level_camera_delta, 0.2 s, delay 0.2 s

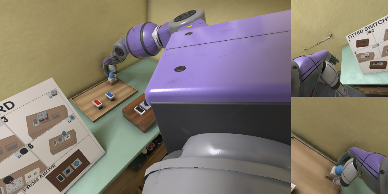R -180 450 634, -2 100 2, -73 -3 68, 42, tips 15 18 124, 24 75 125, 6 76 125, -10 40 66. L -366 236 -170, 0 100 0, 95 0 -30, 96, tips 15 12 123, 21 -106 124, 4 -106 125, -13 -107 122. Base. Head -73 44. Camera 502, 0 69 72, 100 0 0

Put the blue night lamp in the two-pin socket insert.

R500508500500500500501t500500500r500500500 L500500500 B500500500 E501500
